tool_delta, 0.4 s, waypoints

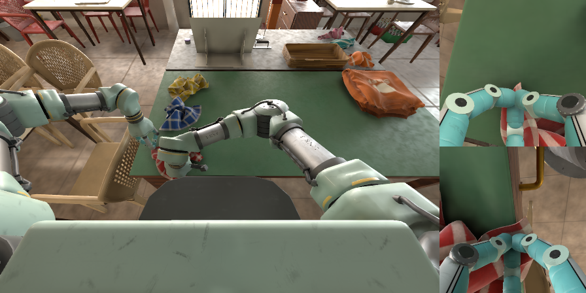R -160 571 225, -16 98 10, -59 -2 -81, 0, tips 0 -8 148, 5 3 148, -7 3 148. L -309 570 356, 7 98 -20, 54 13 83, 0, tips 0 8 142, 7 -1 141, -8 -1 141. Base. Head 0 58. Camera 1389, 0 85 53, 100 0 0

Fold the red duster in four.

R500500502500500500542t500533477i463479464m538478464 L500500501500500500522t500481486i474512478m528513478 B500500500 E499499
